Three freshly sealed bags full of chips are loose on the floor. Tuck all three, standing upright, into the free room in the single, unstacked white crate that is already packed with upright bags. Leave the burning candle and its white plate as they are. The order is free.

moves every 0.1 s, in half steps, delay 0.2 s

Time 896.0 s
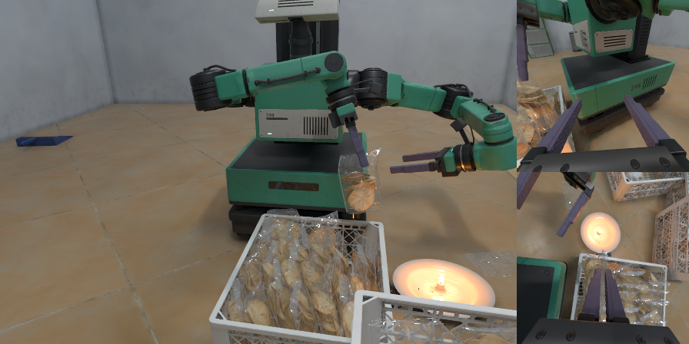C521 R560579465527591469479474406007e471533482 L588589493425529560561496579080e637556530

R496542496
R496542494
R498542492
R498544496
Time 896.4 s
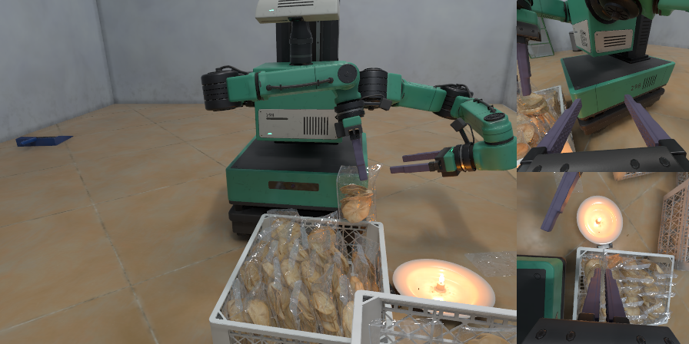C521 R559588463517594470475475406007e477533481 L588589493425529560561496579080e637556530

R500546500
R500550502
R500554500
R500558500
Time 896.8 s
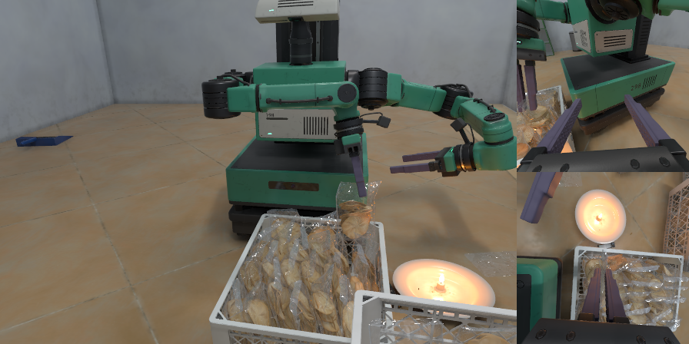C521 R559597462517594470475475406008e476538480 L588589493425529560561496579080e637556530

R500562502
R500562502
R500558500
R498552500
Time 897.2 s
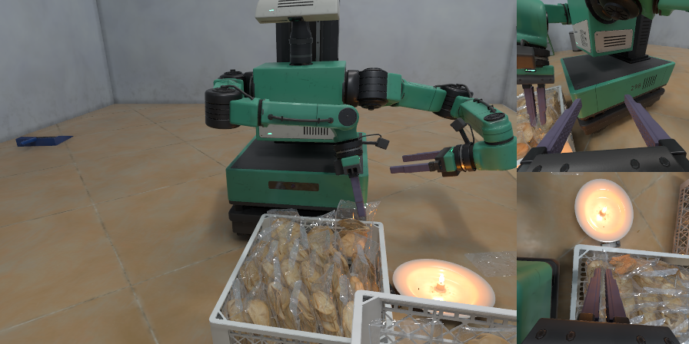C521 R559612462517594470475475406008e477543480 L588589493425529560561496579080e637556530

R498544500
R500534500
R500524500
R500512502
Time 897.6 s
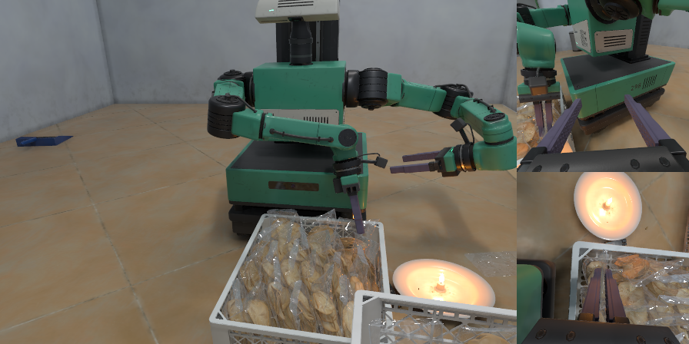C521 R559623462517594470475475406007e478549480 L588589493425529560561496579080e637556530

hold
hold
hold
hold
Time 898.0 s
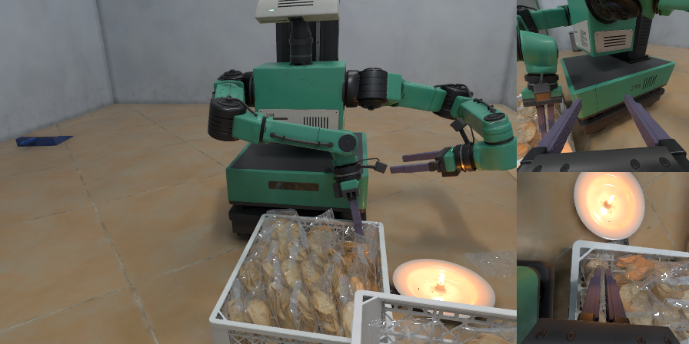C521 R559625462517594470475475406007e479550481 L588589493425529560561496579080e637556530

hold
hold
hold
hold
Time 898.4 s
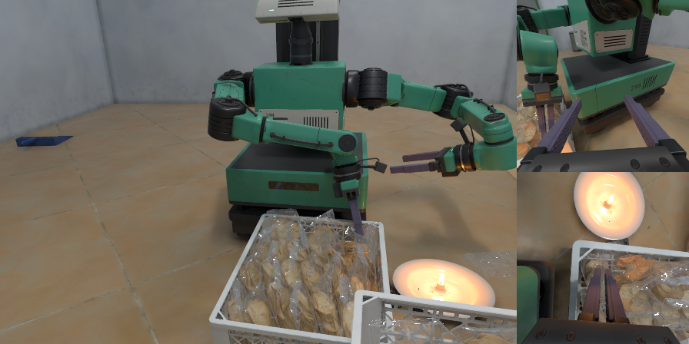C521 R559625462517594470475475406007e479550481 L588589493425529560561496579080e637556530

hold
hold
hold
hold
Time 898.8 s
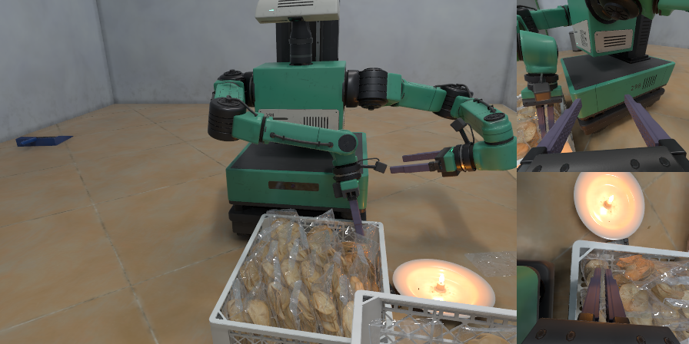C521 R559625462517594470475475406007e479550481 L588589493425529560561496579080e637556530

hold
hold
hold
hold
hold
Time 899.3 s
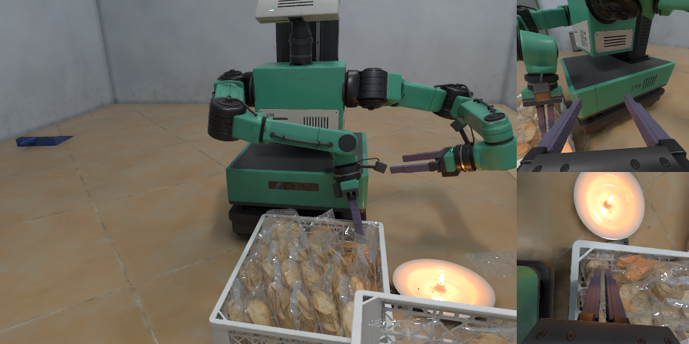C521 R559625462517594470475475406007e479550481 L588589493425529560561496579080e637556530

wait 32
R500500500500500500529
R500500498
hold
hold
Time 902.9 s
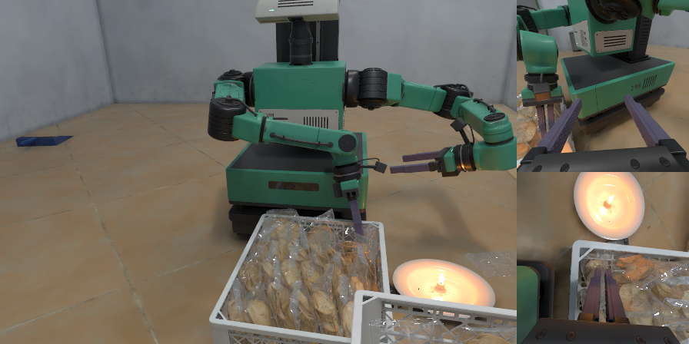C521 R559625462517594470475475406007e479550481 L588589493425529560561496579080e637556530

hold
hold
R498488500
R496468502
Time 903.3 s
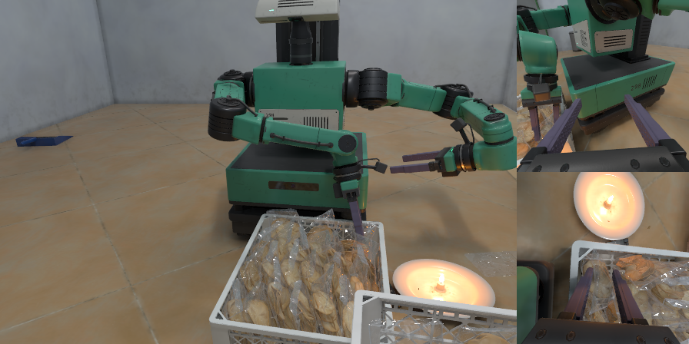C521 R559625462517594470475475406036e479550481 L588589493425529560561496579080e637556530

R494446502
R492428504
R486418510500500500514
R475414523
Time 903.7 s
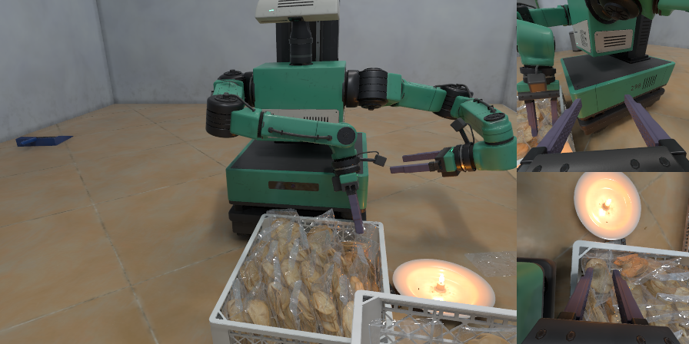C521 R558621462517594470475475406036e477547480 L588589493425529560561496579080e637556530

R465416535500500502533
R457418545
R457426545500500500511
R463440539
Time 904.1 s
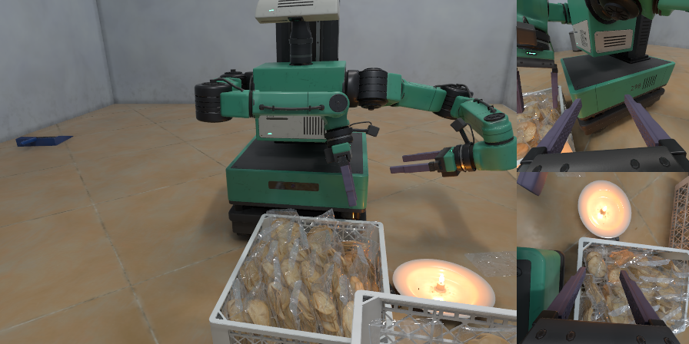C521 R553601467518594470475474406069e471538481 L588589493425529560561496579080e637556530

R473460527
R488480514
hold
hold
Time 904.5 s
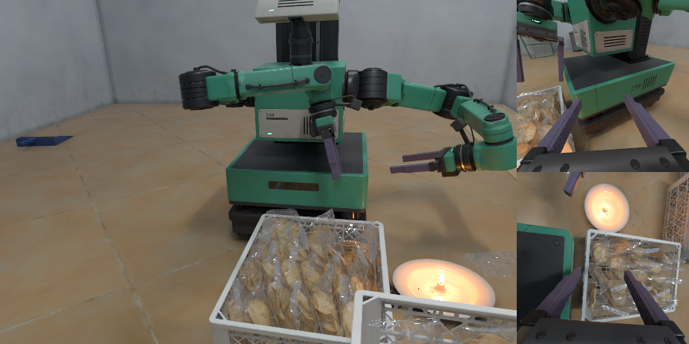C521 R545588474518593469475474407080e463532483 L588589493425529560561496579080e637556530

hold
hold
hold
hold
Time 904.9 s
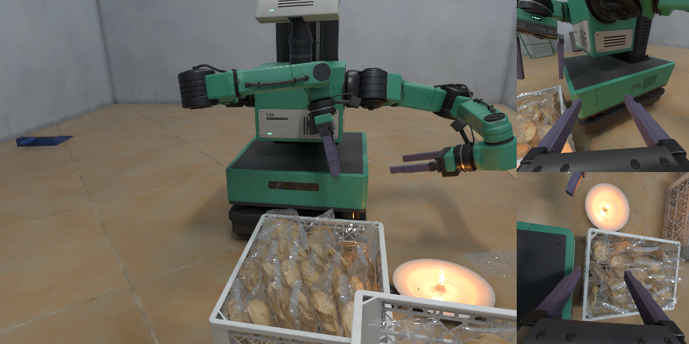C521 R545587475518594470475475406080e463532483 L588589493425529560561496579080e637556530

hold
hold
hold
hold
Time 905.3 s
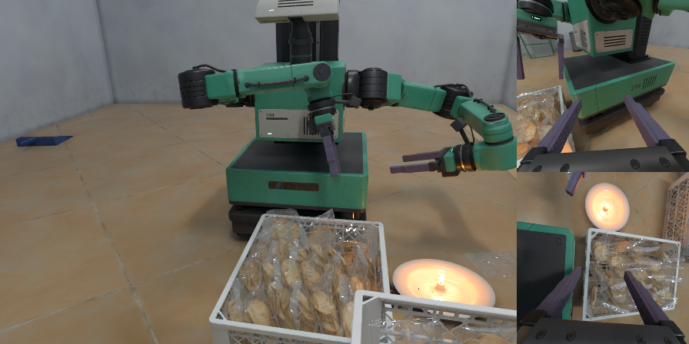C521 R545587475518594470475475406080e463532483 L588589493425529560561496579080e637556530

hold
hold
hold
hold
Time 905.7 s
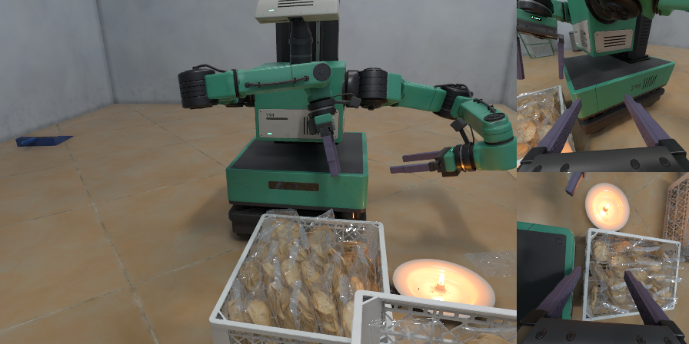C521 R545587475518594470475475406080e463532483 L588589493425529560561496579080e637556530

done
